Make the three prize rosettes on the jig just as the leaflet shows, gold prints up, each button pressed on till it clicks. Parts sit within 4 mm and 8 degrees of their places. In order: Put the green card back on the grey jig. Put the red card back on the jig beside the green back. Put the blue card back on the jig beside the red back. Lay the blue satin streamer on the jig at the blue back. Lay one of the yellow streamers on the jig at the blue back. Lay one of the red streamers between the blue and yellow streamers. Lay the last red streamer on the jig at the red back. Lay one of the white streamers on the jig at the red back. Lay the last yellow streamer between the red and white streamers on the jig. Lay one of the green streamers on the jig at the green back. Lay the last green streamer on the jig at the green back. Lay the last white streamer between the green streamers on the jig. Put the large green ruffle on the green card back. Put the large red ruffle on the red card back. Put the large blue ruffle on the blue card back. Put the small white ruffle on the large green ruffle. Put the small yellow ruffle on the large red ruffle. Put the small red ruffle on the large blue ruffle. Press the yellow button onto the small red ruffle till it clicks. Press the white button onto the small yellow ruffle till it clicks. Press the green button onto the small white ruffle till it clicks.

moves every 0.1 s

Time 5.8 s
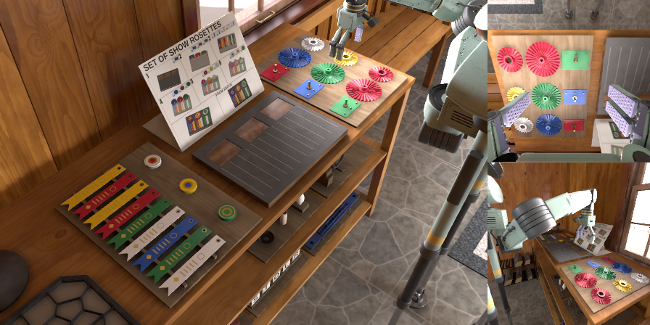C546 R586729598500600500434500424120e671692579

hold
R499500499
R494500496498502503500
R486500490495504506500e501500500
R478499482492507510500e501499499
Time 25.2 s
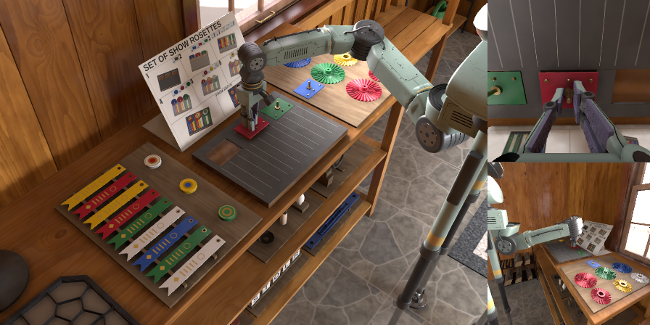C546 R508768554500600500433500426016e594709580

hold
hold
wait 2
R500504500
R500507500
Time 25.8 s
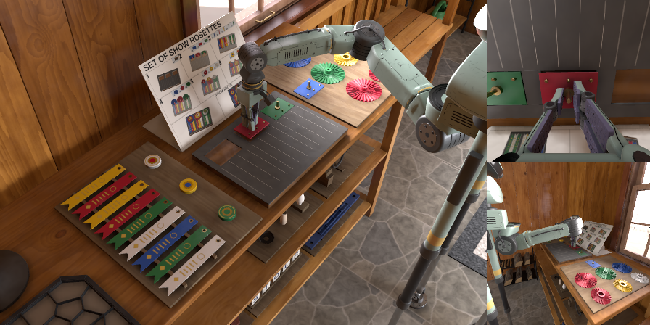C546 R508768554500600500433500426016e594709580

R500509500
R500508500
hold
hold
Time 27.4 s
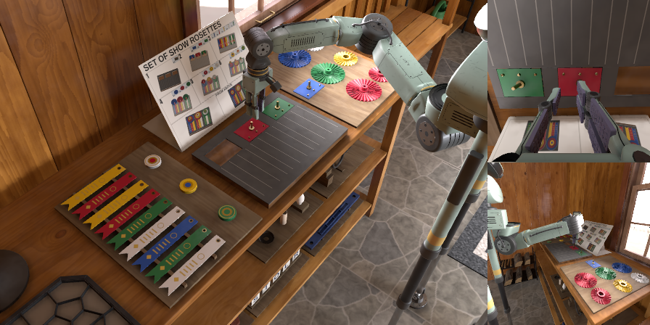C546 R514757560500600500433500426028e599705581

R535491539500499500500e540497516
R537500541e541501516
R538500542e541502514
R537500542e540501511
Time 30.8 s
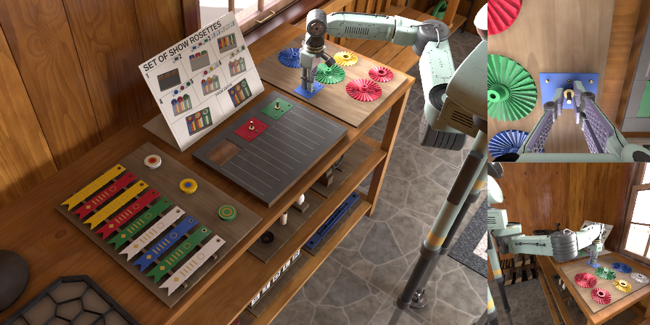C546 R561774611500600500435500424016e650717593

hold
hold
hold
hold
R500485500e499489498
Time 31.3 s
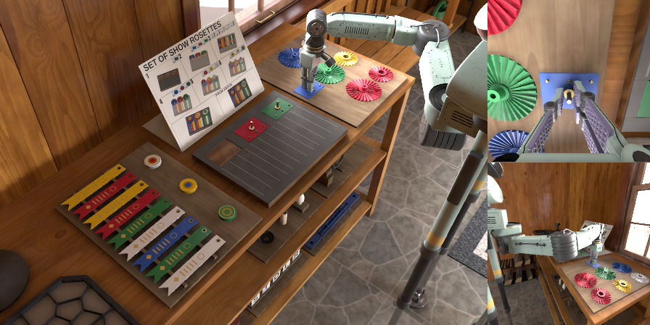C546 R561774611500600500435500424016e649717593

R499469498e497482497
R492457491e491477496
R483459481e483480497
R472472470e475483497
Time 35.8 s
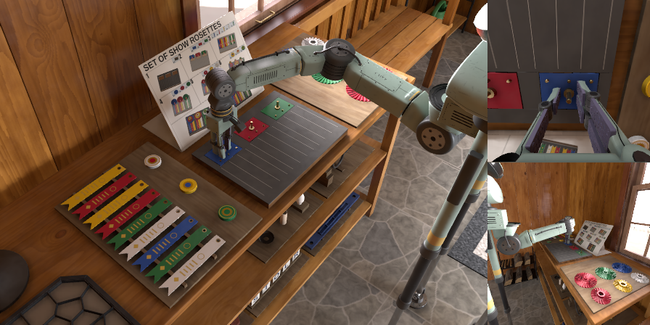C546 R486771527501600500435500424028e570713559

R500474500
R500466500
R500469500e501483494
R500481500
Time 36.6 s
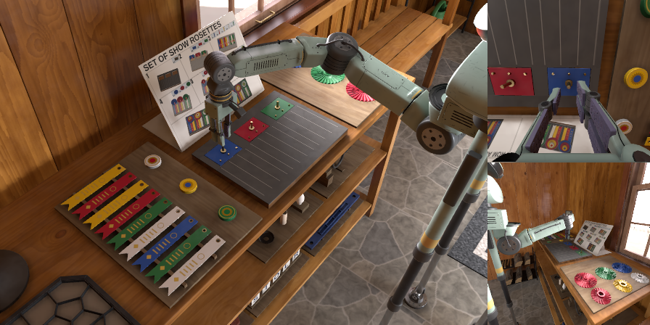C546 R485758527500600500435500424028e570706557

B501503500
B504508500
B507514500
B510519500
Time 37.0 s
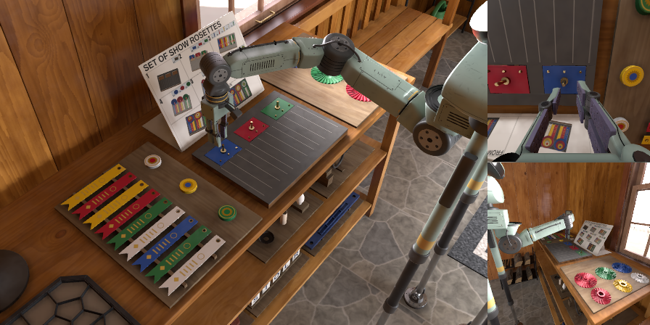C546 R482758526500600500435500424028e567706556

B513525500
B515529500
B517533500
B519537500
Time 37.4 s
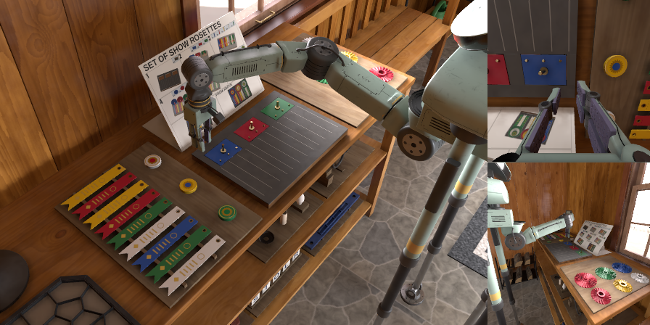C546 R469758521500600500435500424028e555706551

B520540500
B521543500
B522544500
B523546500
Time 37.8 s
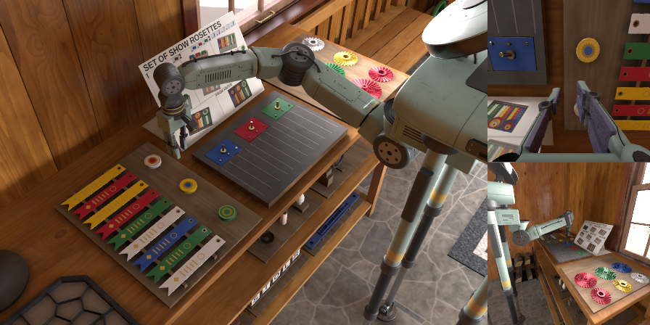C546 R451758513500600500435500424028e538706544

B523545500
B522545500
B521542500
B520539500
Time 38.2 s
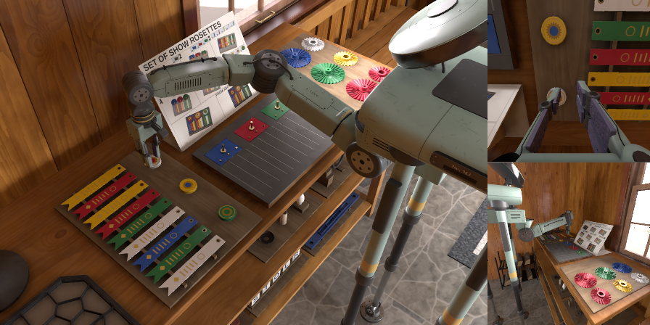C546 R432758505501600500435500424028e518706536

B519536500
B517533500
B514530500
B512525501
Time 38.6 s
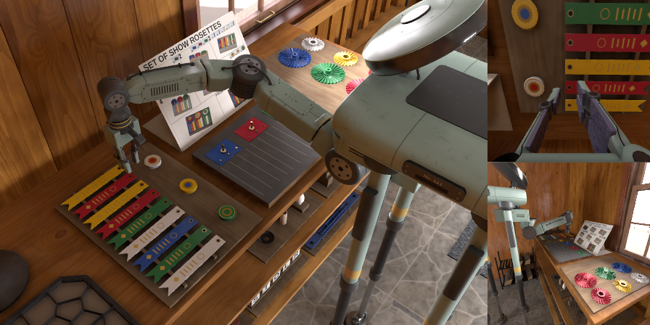C546 R418758499501600500435500424028e504706530

B510519501
B507514500
B504508499
hold
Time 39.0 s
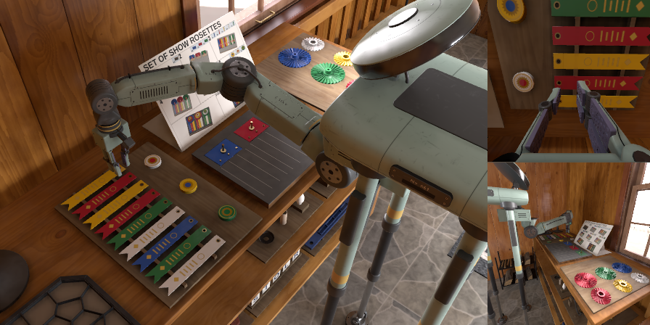C546 R413758497501600500435501424028e497706527

hold
hold
hold
hold
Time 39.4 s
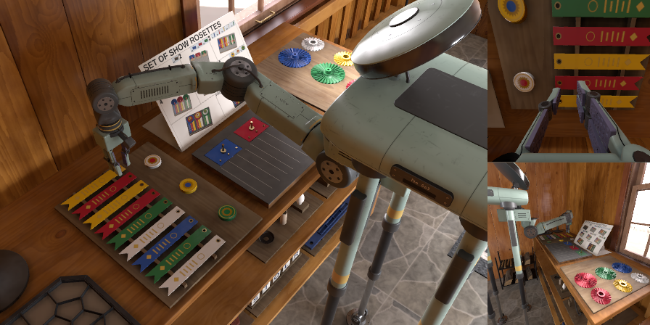C546 R413758497500600500435500424028e498706527

hold
R504498495500495500510
R509496488500490500500
R515496482500484500500
R517497479500481500500
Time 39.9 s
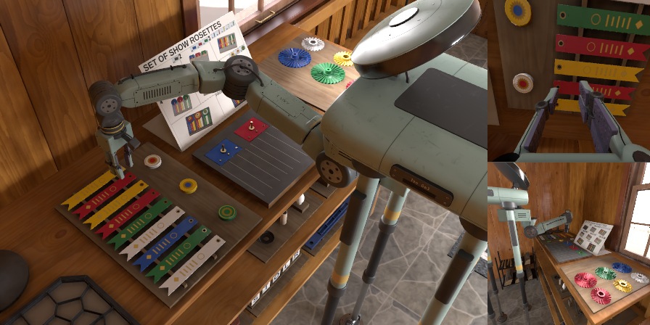C546 R416757493500600500445500416038e499706528

R518499478500480500500e505497505
R518500477499480500500e504497504
R518500477499480500500e504498504
R518500477500480500500
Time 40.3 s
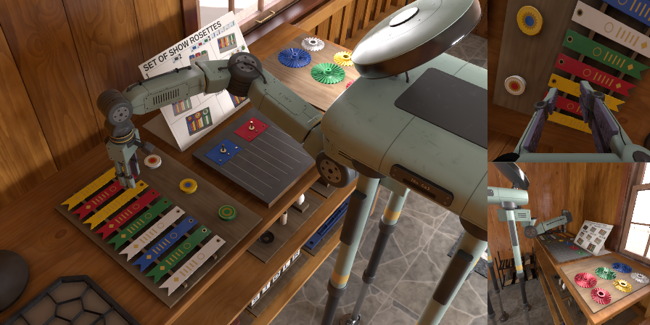C546 R424757484500600500472500404038e501705531

R518500477500480500500
R518500477500479500500
R518500478500480499500
R518500477500480499500e499499498
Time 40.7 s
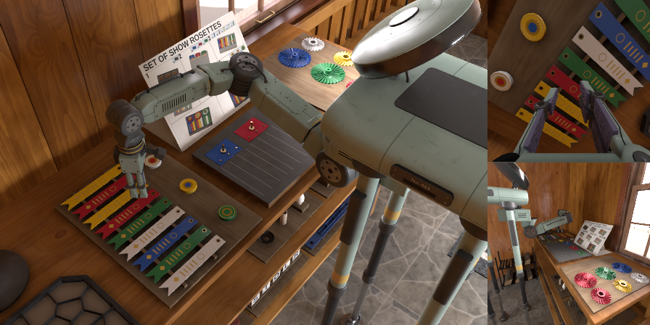C546 R431756474500600500501500400038e501705531

R518500477499480499500e499499498
R518500477499480500500e498501498
R518500477500480500500e498501498
R518500477500479500500e497501497
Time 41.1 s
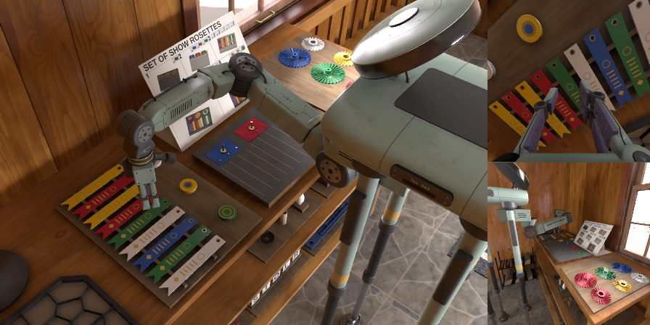C546 R439757465500600500529500404038e500705530

R518500478500480500500e496502496
R518500478500480500500e495504496
R518500477500480499500e495502495
R518501477500480499500e494503494
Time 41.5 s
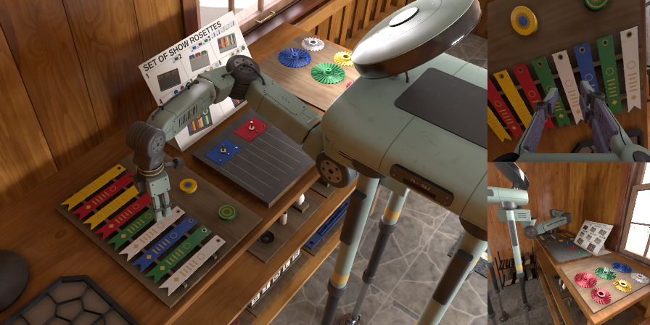C546 R446756455500600500556500417038e499706528

R518508477500480500500e494504494
R517516479499481500500
R511524486499487500500
R506527493500493499500
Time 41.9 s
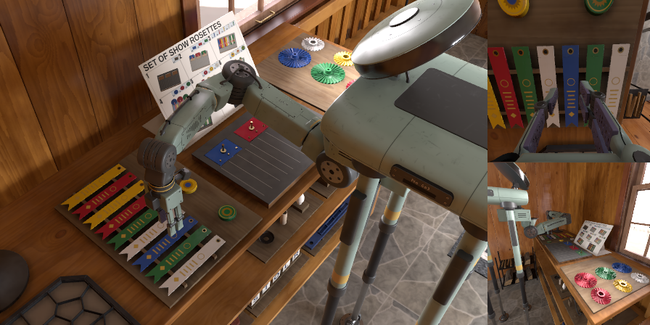C546 R453762447500600500575500434038e496709526

R502519498
R501507499500500500500
hold
hold
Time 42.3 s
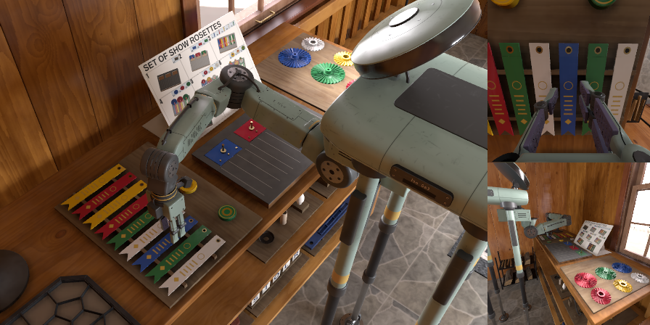C546 R453767446500600500576500435038e495712526

R499500501
hold
hold
hold
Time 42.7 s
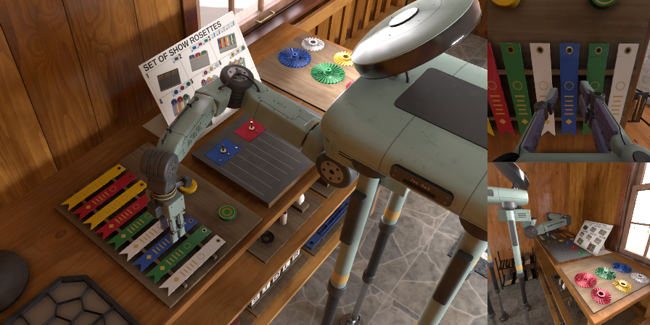C546 R453767447500600500576500435038e495712527

R499507499
R498514497
R498516497e498505499
R499512499
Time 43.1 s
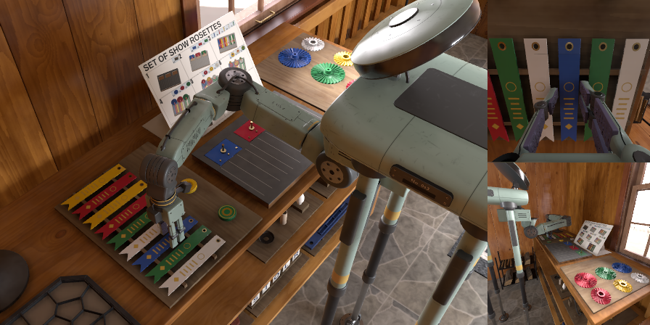C546 R452772446500600500576500435038e494714526

R500507500
hold
hold
R500499500500500500497
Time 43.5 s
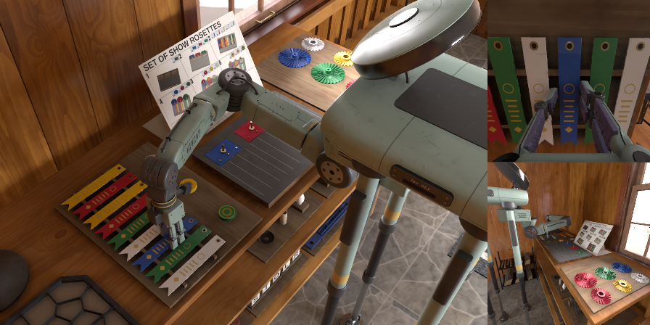C546 R452773446500600500576500435038e494714526

hold
R501500501500500500492
hold
R501500501
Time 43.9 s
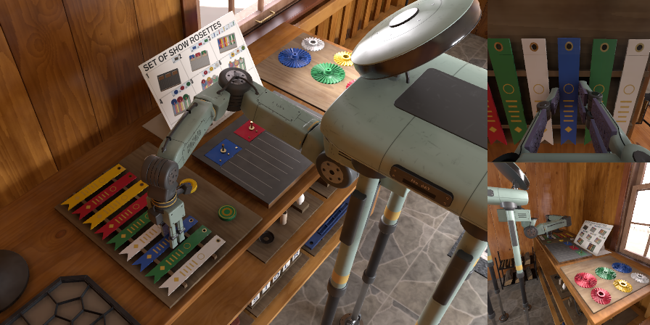C546 R453773446500600500576500435031e494714526

hold
hold
R500501501
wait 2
R501485501
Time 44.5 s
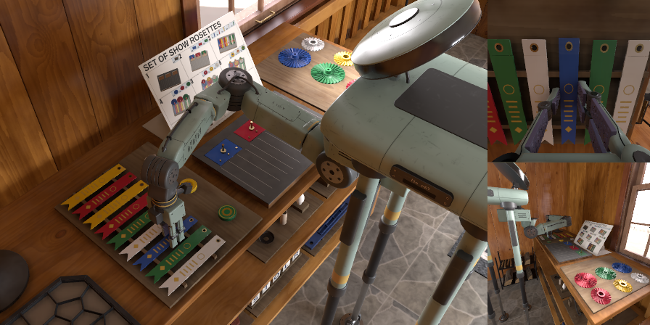C546 R453773446500600500576500435030e495714527

R502469502500499500500
R506459508500494500500e509481505
R511462515500489500500e514483512
R516476522500484500500e518492519
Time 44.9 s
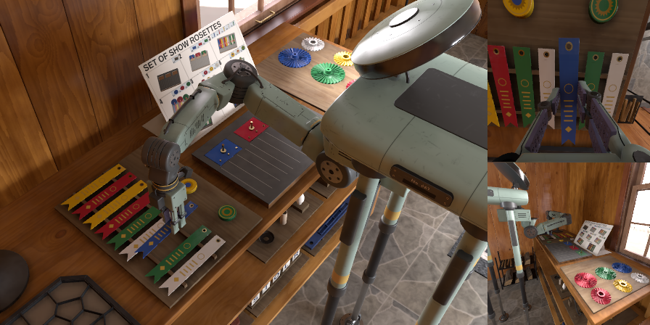C546 R455759450500600500581500441030e498708529

R519491525500481500500
R520500526500479499500
R520500526500479499500
R520500525500480500500
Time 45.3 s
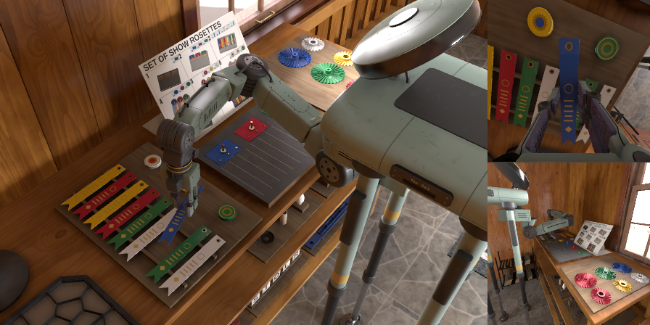C546 R463757460500600499594500466030e506711539

R520500526500480500500e524507523
R520500526500480500500e530494522
R520500526500480499500e531493521
R521500526500480499500e528503519
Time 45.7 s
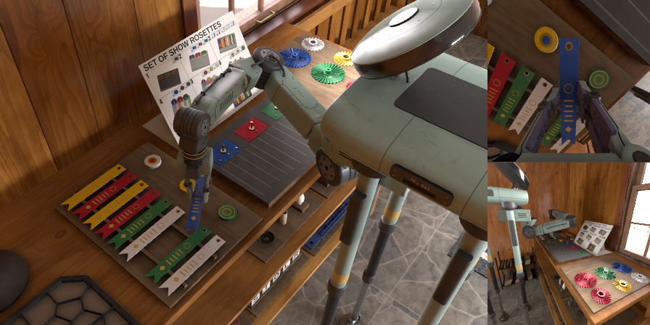C546 R471756471499600499600500494030e518711548

R521501526500479499500e528508519
R520501526500479500500e532500517
R520500526500480500500e534496515
R520499527500480500500e535498514
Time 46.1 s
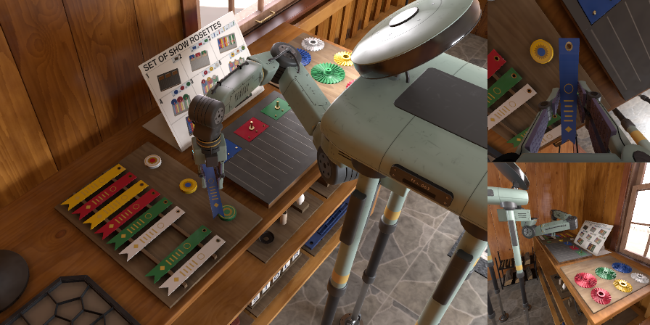C546 R480757481500600499597500523030e531712555

R520500526500480499500e536497513
R520500526500479499500e535502512
R520500526500479500500e538499510
R520500526500479500500e539498508
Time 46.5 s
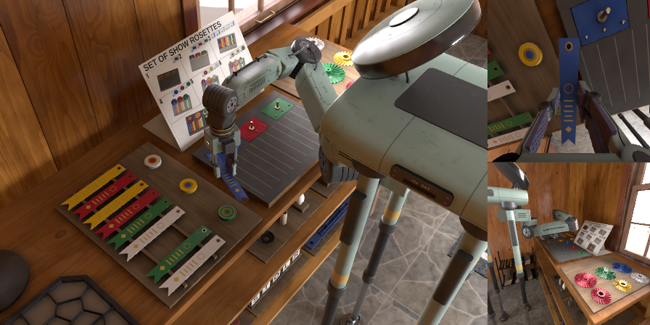C546 R488757492501600498586500551030e546713560

R520501526500480499500e537502507
R520510525500480499500e538504506
R517521523500482500500e536509505
R512528516500488500500e525514504
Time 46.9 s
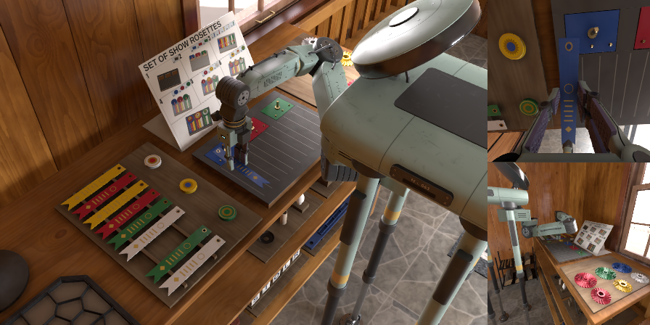C546 R496761503501600499569500572030e562714563

R506529507500494500500e511517503
R502519502
hold
hold
